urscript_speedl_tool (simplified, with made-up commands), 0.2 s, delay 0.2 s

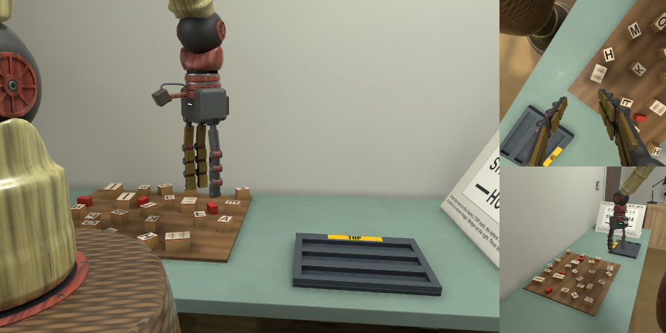R -85 237 813, 0 100 -2, -55 2 84, 62. Base. Camera 386, 0 25 97, 100 0 0

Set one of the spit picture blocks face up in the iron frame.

speedl(in_tool([0.075, 0.046, 0.091, 0.00, -0.02, 0.61]), a=5)
rq_move(170)
set_base([0.000, 0.000, 0.00])
